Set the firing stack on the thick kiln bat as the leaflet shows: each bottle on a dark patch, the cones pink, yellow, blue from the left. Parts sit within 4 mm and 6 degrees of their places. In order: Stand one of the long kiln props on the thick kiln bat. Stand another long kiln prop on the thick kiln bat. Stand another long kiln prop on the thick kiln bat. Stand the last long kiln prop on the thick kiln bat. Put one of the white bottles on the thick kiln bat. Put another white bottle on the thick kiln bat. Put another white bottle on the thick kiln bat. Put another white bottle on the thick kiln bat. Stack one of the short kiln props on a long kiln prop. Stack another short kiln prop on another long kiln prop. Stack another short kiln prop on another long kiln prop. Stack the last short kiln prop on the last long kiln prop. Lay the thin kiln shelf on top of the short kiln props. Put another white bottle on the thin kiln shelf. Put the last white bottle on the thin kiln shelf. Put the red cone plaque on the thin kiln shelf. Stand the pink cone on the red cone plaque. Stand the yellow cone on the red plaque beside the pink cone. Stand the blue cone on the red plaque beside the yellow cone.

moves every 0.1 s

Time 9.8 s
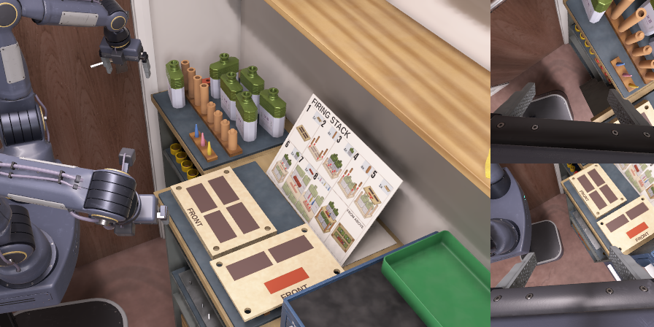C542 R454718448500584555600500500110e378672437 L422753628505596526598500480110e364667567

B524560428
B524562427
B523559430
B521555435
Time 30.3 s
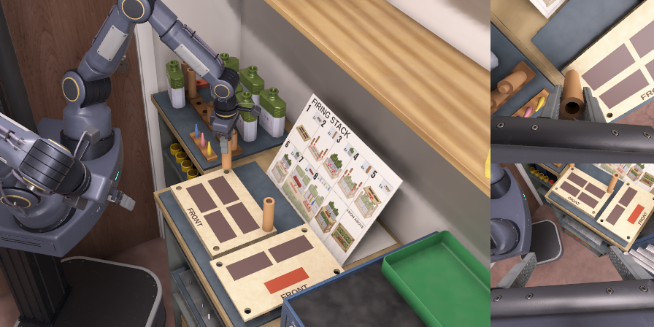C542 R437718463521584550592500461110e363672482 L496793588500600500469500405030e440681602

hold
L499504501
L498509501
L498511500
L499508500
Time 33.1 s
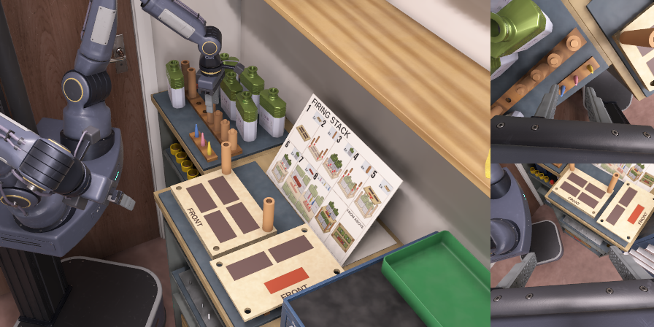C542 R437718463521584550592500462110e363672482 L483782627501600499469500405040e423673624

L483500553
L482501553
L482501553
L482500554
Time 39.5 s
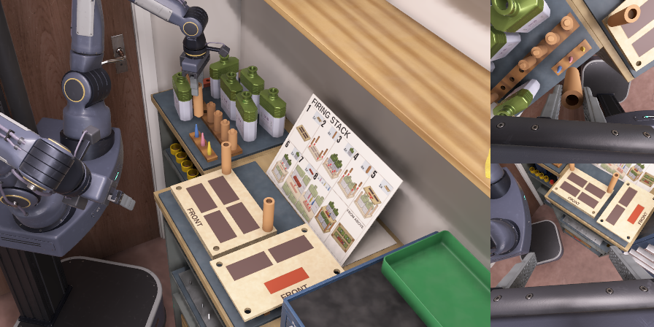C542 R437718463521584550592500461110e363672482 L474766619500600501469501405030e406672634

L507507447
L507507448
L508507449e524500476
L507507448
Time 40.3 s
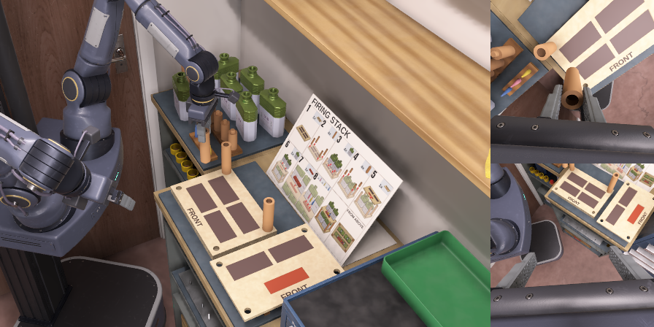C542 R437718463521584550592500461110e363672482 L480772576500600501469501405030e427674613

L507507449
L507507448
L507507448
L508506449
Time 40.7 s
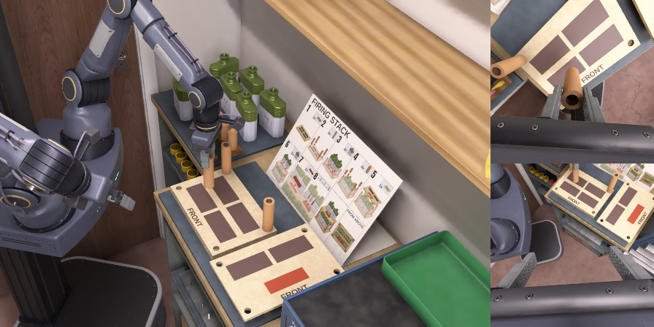C542 R437718463521584550592500461110e363672482 L484776550500600501469501405030e435679597

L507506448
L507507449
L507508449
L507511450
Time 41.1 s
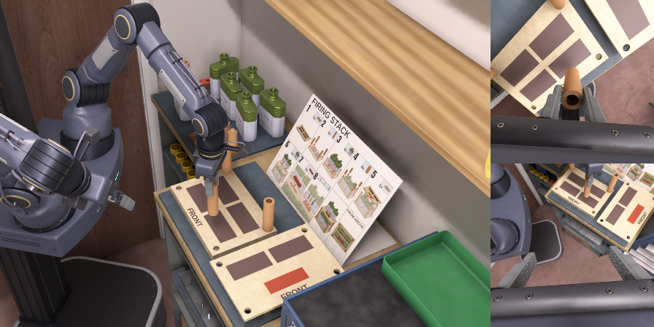C542 R437718462521584550592500461110e363672482 L487780527500600501469501405030e441687580

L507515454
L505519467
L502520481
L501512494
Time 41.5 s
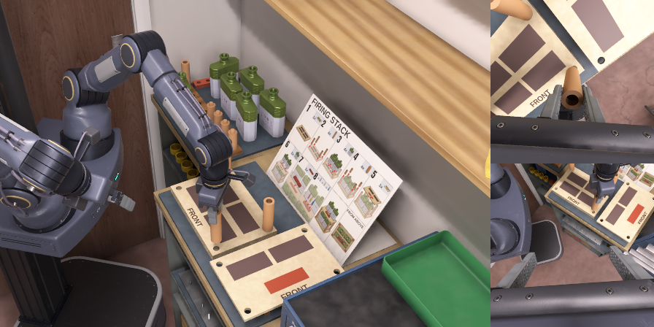C542 R437718462521584550592500461110e363672482 L490787512500600501469501405030e445698568

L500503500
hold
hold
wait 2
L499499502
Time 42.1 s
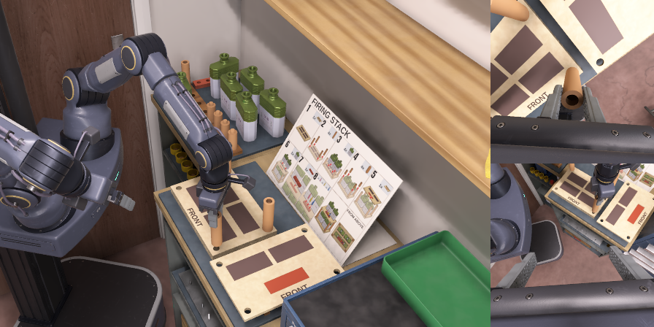C542 R437718462521584550592500461110e363672482 L490789511500600501469501405030e445698567

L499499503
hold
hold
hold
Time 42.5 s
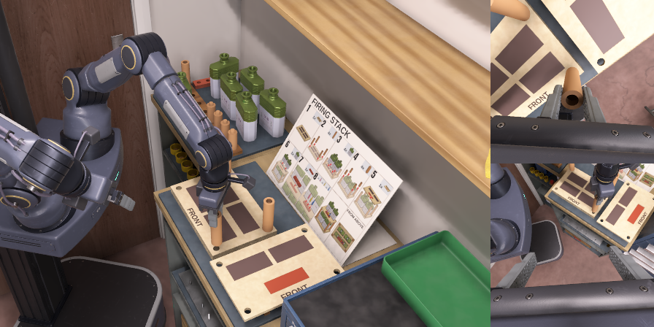C542 R437718462521584550592500461110e363672482 L490789511500600501469501405030e445698568

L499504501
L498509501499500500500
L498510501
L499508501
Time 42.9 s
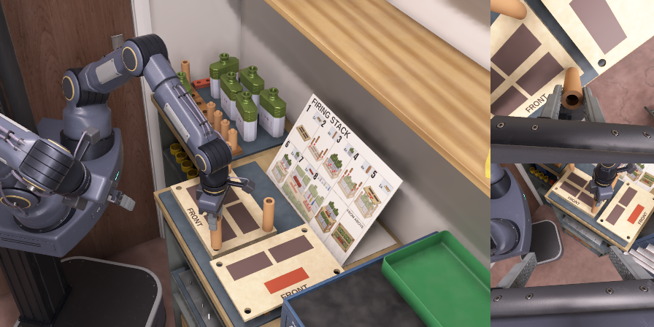C542 R437718463521584550592500461110e363672482 L489793511500600500469500405030e446699567

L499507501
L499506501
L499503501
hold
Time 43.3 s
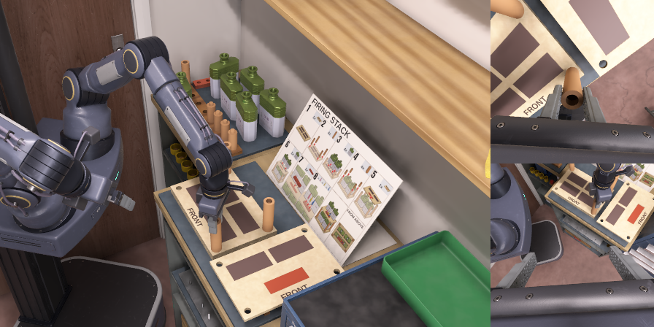C542 R437718462521584550592500461110e363672482 L489795511500600500469500405030e446700566

hold
L500500501500500500510
hold
hold
hold
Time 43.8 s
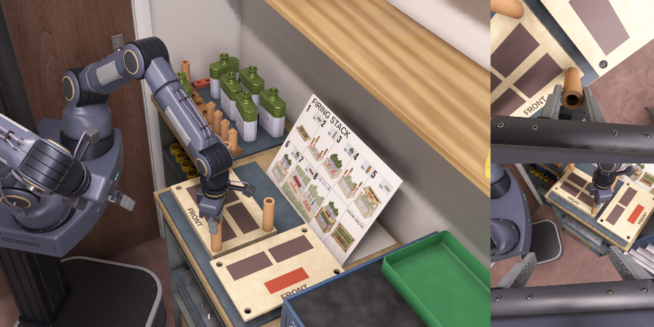C542 R437718462521584550592500461110e363672482 L490795511500600500469500405030e447701566

hold
hold
L499491502
L498476502
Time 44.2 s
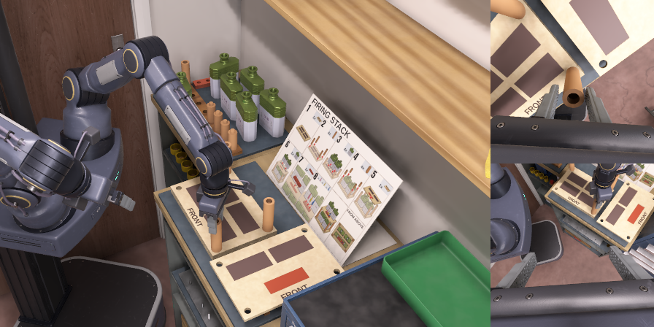C542 R437718462521584550592500461110e363672482 L490793512500600500469500405040e446700567

L497467510500499500500
L495465525500497500500
L493474540500495500500
L491484549500494500500
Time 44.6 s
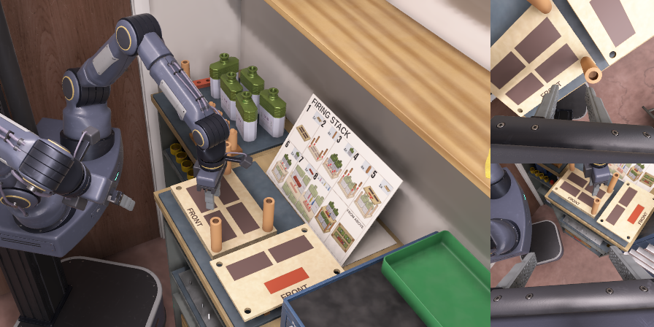C542 R437718463521584550592500462110e363672482 L487781523500600500474500403040e442690576

L491493553500494500500
L490497554500494500500
L490498555500494500500
L490497555500494500500
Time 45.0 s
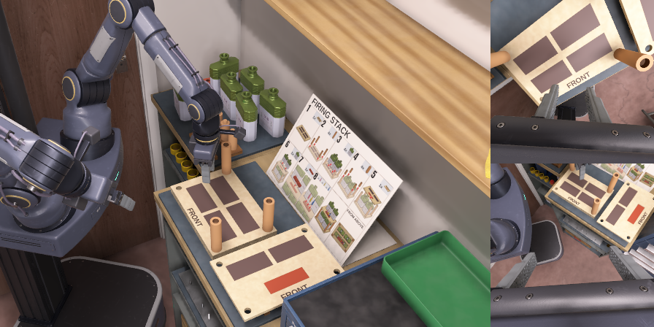C542 R437718463521584550592500462110e363672482 L483779546500600499483500401040e436680592

L490497554501494501500
L490497554501494501500
L491497553500493500500
L490497553500493500500
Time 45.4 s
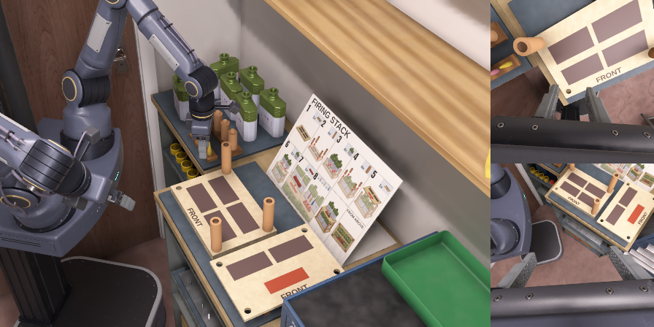C542 R437718463521584550592500462110e363672482 L480778570500600499493499400040e430675607

L490497553501494500500
L490497553501494500500
L490497554500494500500
L491498554500494500500
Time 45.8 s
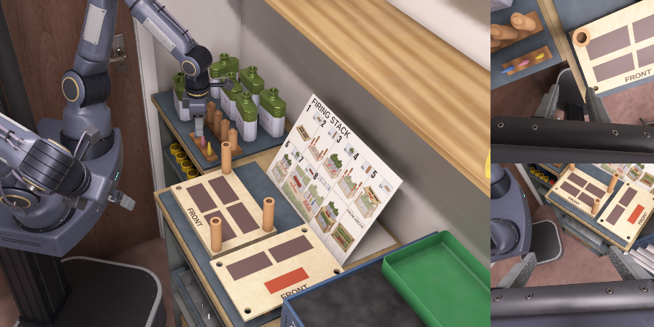C542 R437718463521584550592500462110e363672482 L476777590500600500501500400040e421672621

L491498553501494500500
L490497553501494500500
L490497553500494500500
L489497554500494500500
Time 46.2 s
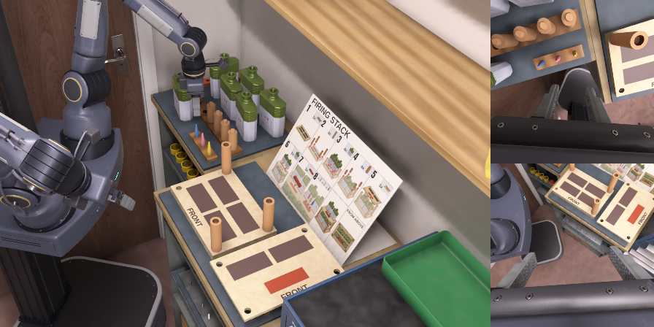C542 R437718463521584550592500462110e363672482 L472776616500600499511499401040e411671630

L490497554501494500500
L490497554501493501500
L490498554500493501500
L490498554500494500500
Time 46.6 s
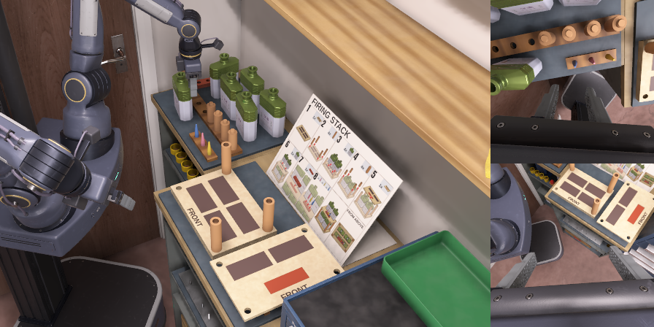C542 R437718463521584550592500462110e363672482 L468775639500600499521499402040e404672635

L490497553501494500500
L490497554501494500500
L490497554501494500500
L490498553501493500500
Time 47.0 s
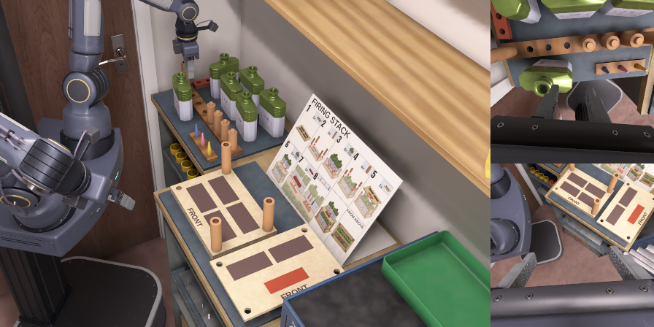C542 R437718463521584550592500461110e363672482 L464774662500600500530500404040e404672636

L490498552500493500500
L490498554500494500500
L491500553501494500500
L490505552501494500500
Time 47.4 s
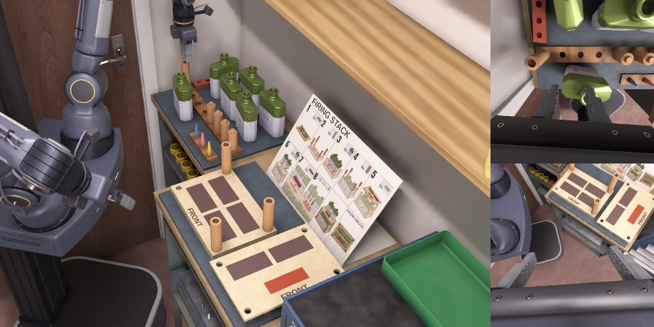C542 R437718463521584550592500461110e363672482 L460774685500600500539500408040e412674637

L491513549501494500500
L492523545501495499500
L493528534500496499500
L495527521
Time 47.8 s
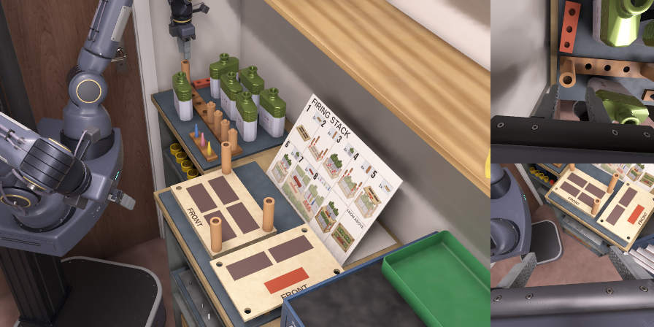C542 R437718463521584550592500461110e363672482 L457784702500600499545499411040e427681643

L498519510501499500500
L499509503
hold
hold
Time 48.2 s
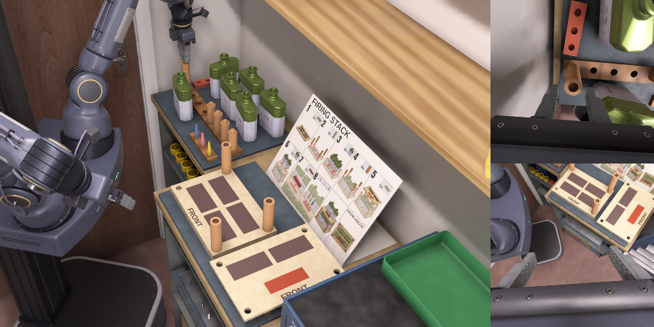C542 R437718463521584550592500461110e363672482 L457788704500600500545500411040e430684646

hold
hold
hold
L499499498
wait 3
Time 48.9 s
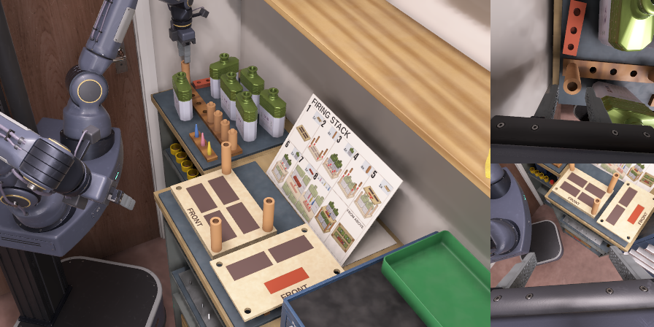C542 R437718463521584550592500461110e363672482 L457788703500600500545500411040e430684645

L500511499e509506502
L500523499
L500529499
L499526500
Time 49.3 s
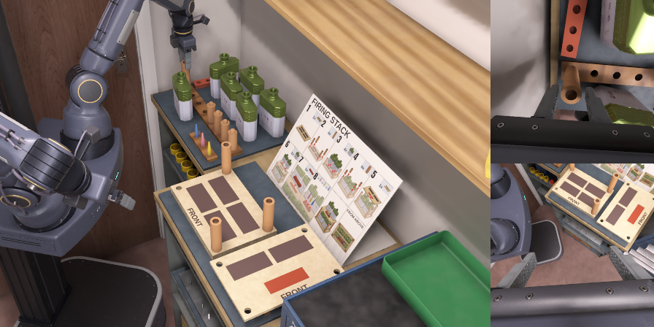C542 R437718463521584550592500461110e363672482 L457795703500600500545500411040e434688647

L499518500
L499509500
L499503500
hold
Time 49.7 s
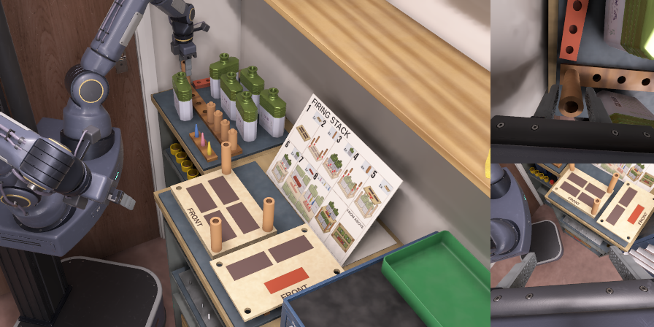C542 R437718463521584550592500461110e363672482 L457802703500600500545500411040e436690649

hold
L499499500500500500495
hold
hold
hold
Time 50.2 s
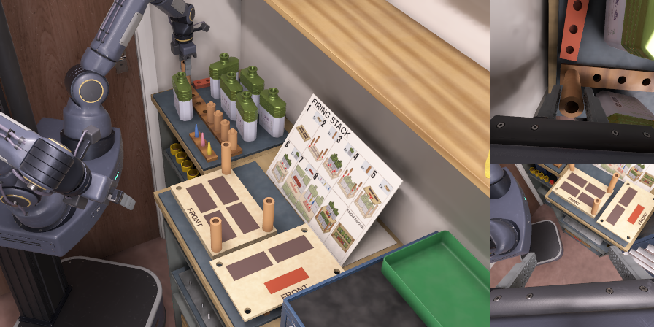C542 R437718463521584550592500461110e363672482 L457802703500600500545500411035e436690649

L499499499500500500495
hold
L500499500500500499495
hold
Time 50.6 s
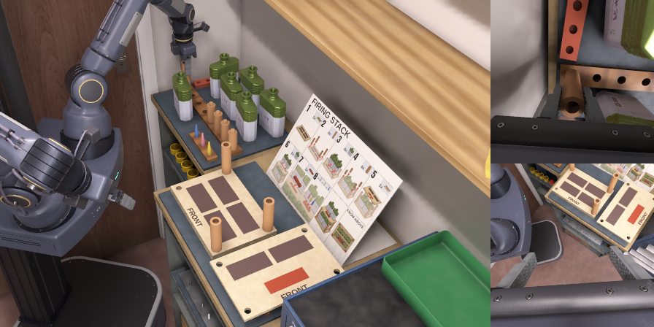C542 R437718463521584550592500461110e363672482 L457802703500600500545500411030e436690649

hold
hold
L499490499
L499480499
L499467499
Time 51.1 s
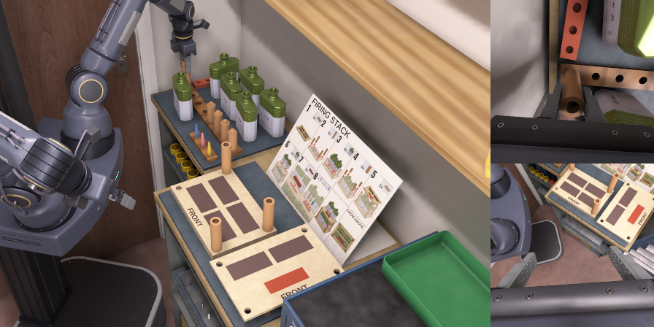C542 R437718463521584550592500461110e363672482 L457798703500600500545500411030e434688648

L498458498
L498451497499501500500
L499448495499502500500
L499447493500502500500
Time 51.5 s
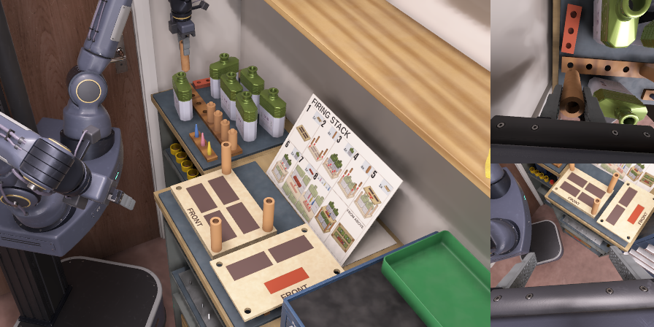C542 R437718463521584550592500461110e363672482 L457778702501600500544499410030e424680642

L499448489500503500500
L500449482500506500500
L500456474500509501500
L500472463500513500500
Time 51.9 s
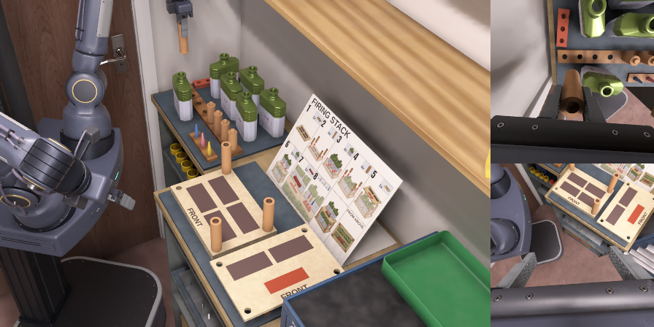C542 R437718463521584550592500461110e363672482 L457757694500600500536500407030e409673637

L500487452499516500500
L500501447499517500500
L501509447500518500500
L501513447500518500500
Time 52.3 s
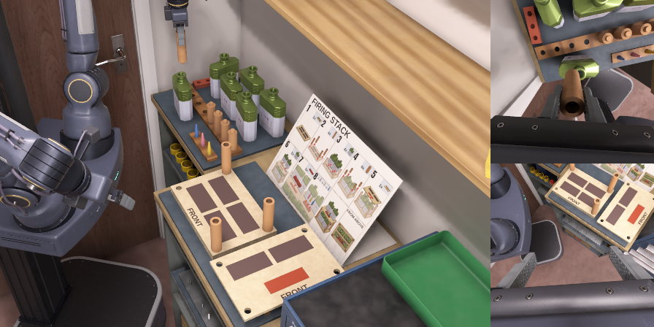C542 R437718463521584550592500462110e363672482 L458756673500600500512500401030e392672637

L501514448499518500500
L501515448499517500500
L501515448499517500500
L500515448500518500500
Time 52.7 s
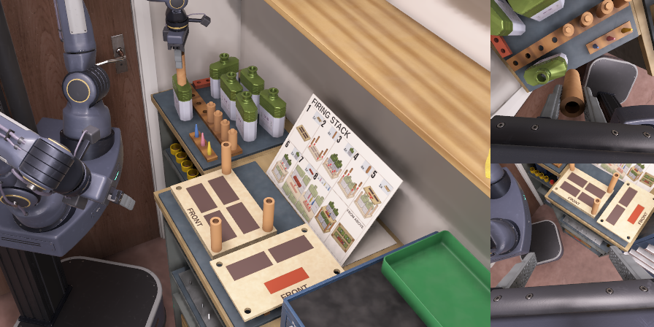C542 R437718463521584550592500462110e363672482 L458763650500600500486500401030e387673639

L500514450500517500500
L501514449499517500500
L501514449499517500500
L501515448499518500500
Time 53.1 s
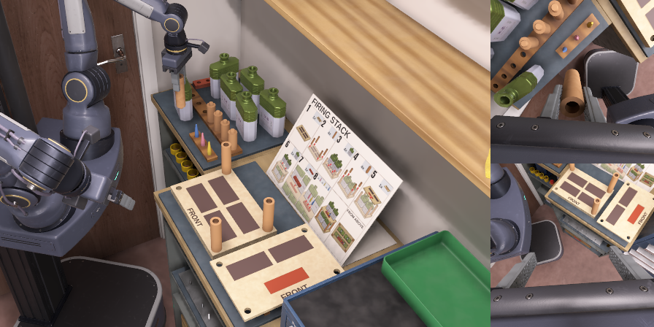C542 R437718463521584550592500461110e363672482 L459769628500600500461500408030e391673639

L501515449499518500500
L500514449499517500500
L500514448499517500500
L501514448499517499500
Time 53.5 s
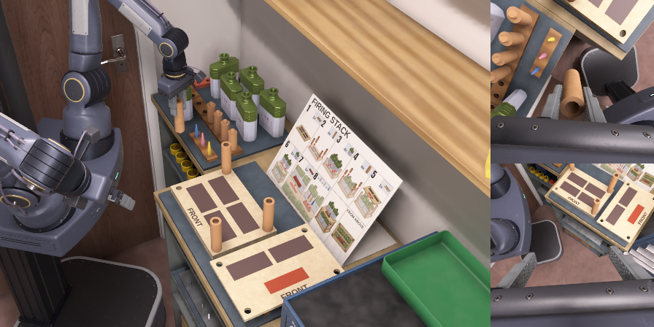C542 R437718463521584550592500461110e363672482 L459776606500600500438500421030e402672636

L501515449500517499500
L501515449500518500500
L501515449499517500500e534501468
L501517450499516500500
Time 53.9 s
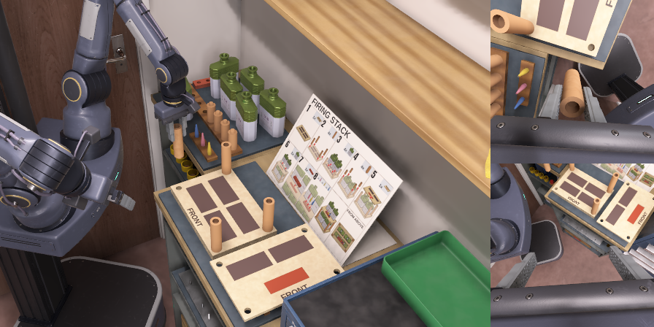C542 R437718463521584550592500461110e363672482 L460783584500600500420500440030e418672625

L501520455499515500500
L501521469499511500500
L500519483499506499500
L500511494
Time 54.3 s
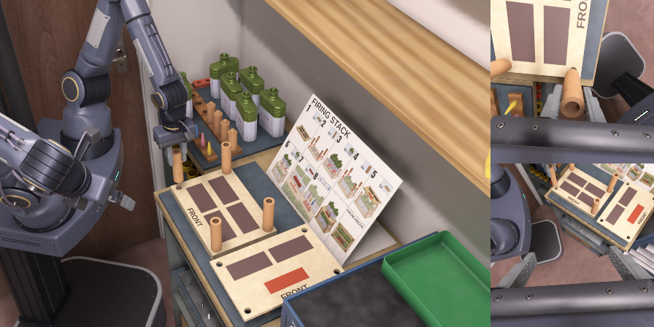C542 R437718462521584550592500461110e363672482 L460792570500600499411500454030e429674612

L500503500500501500500
L500499501
hold
L499500501
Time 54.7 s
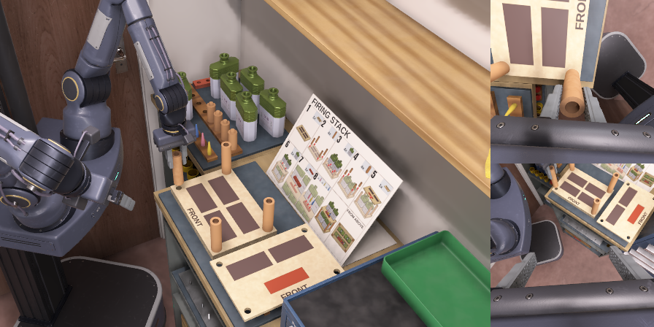C542 R437718463521584550592500461110e363672482 L460793569500600500411500455030e430675611

L499505502500499500500
L498510502
L498511502
L499509502
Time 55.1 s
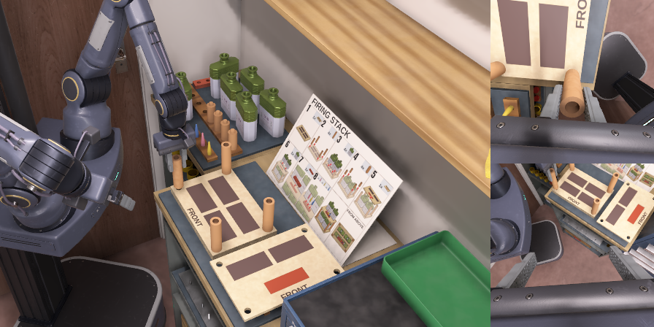C542 R437718463521584550592500461110e363672482 L460797570500600500411500454030e432676609

L499508502
L499508501
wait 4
L499501501500500500510
hold
hold
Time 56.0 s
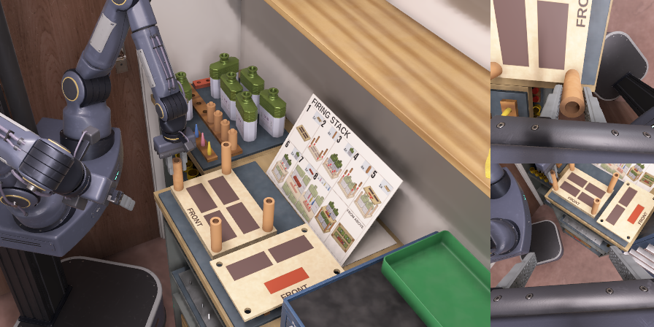C542 R437718463521584550592500462110e363672482 L460799570500600500411500454030e434677607

hold
hold
hold
hold
hold
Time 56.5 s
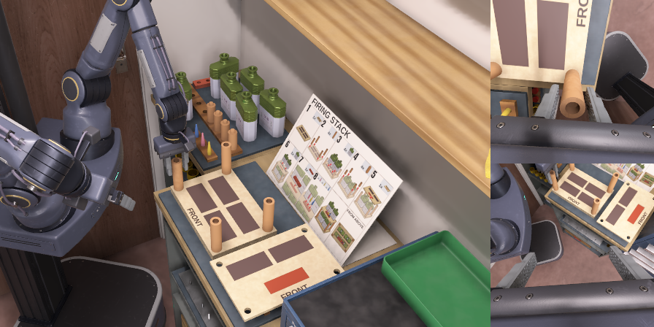C542 R437718463521584550592500461110e363672482 L460800570500600500411500454040e434677607

L499491500
L499477500
L503465505
L508460514500501500500
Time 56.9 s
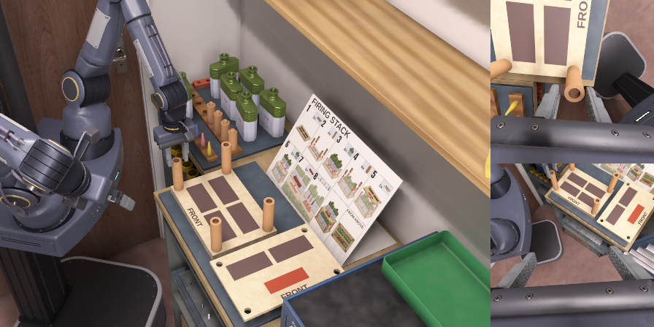C542 R437718463521584550592500462110e363672482 L461789571500600500411500454040e429674613

L515465525500502500500
L523479535501502500500
L529488543501502500500
L529493544500503500500
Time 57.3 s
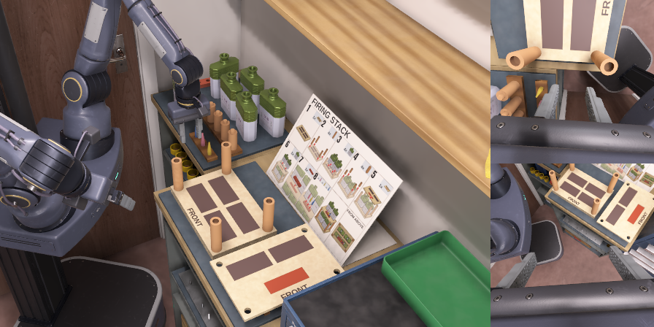C542 R437718463521584550592500461110e363672482 L471780586500600500409500457040e423673623

L529494544500503499518
L529495544501503499500
L529494544501503500500
L529494543500503500500
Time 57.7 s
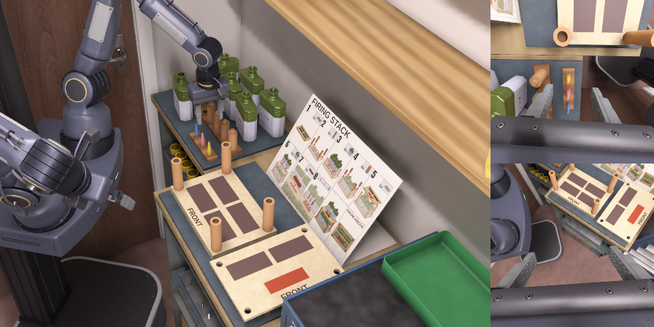C542 R437718463521584550592500461110e363672482 L484778605500600500408500462058e424674628

L530494544500503499500
L529494544501503499500
L529494544501502500500
L529495545500502500500
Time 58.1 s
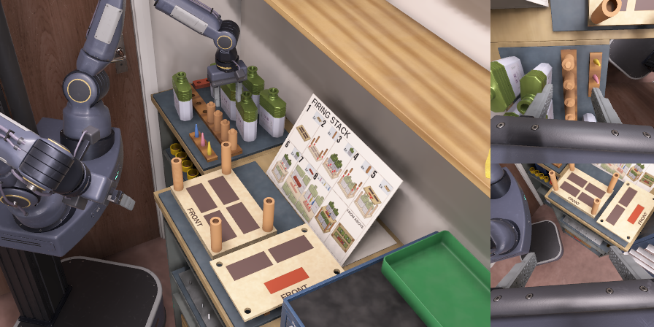C542 R437718463521584550592500461110e363672482 L497775624500600500406500465058e429677631

L529496544500503499500
L530498544500503499500
L525504537501503500500
L517512526
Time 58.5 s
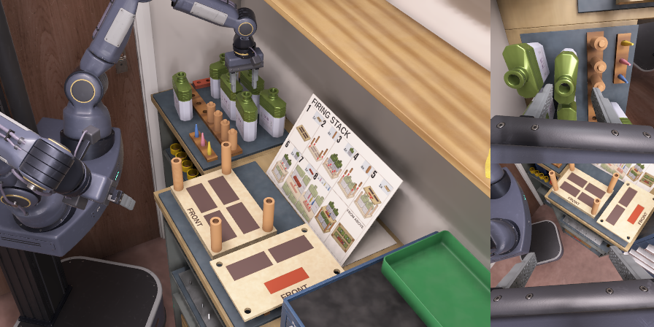C542 R437718463521584550592500461110e363672482 L509776641500600500405500470058e438684634

L509512514
L503506506500500499500
hold
hold
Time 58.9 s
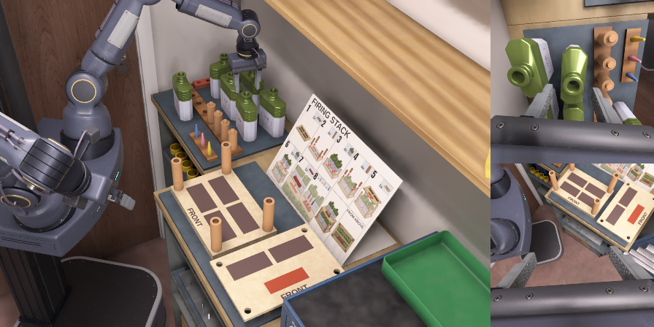C542 R437718463521584550592500461110e363672482 L511779644500600500405500470058e441686636

hold
L499510499
L498522498500499500500
L498532499
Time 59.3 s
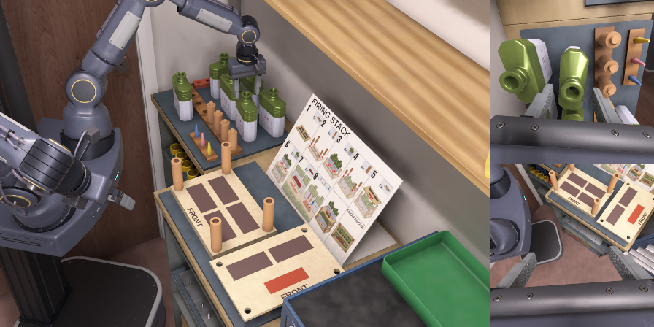C542 R437718463521584550592500461110e363672482 L511785643500600500405500469058e442687636

L499534500
L499532500
L499525500
L499516500
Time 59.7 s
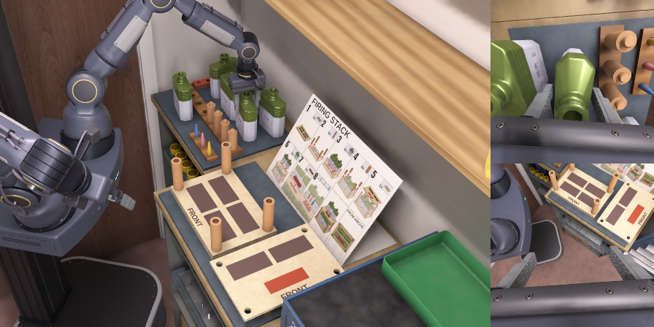C542 R437718463521584550592500461110e363672482 L511798643500600500405500469058e448692636

L499509500
hold
hold
L499499500500500500494
hold
